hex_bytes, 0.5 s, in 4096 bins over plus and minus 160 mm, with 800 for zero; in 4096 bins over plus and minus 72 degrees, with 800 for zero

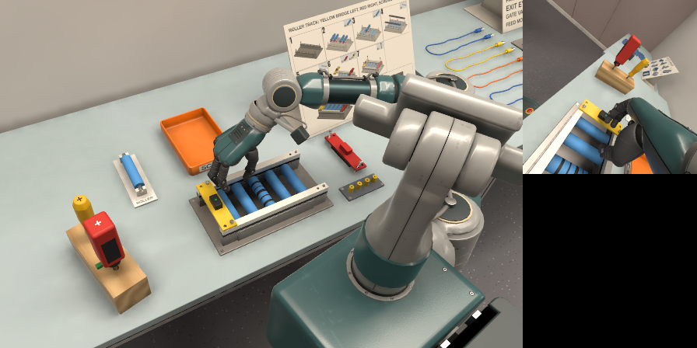R -13 748 635, 0 100 0, -87 1 -50, 36, tips 15 22 124, 23 73 125, 6 72 125, -10 40 66, -22 40 60. Base. Camera 865, 4 75 66, 100 -6 0

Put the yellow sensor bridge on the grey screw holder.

82F9ED9A18077FE80DA01800800800800800800800800800800800800800800800800800800
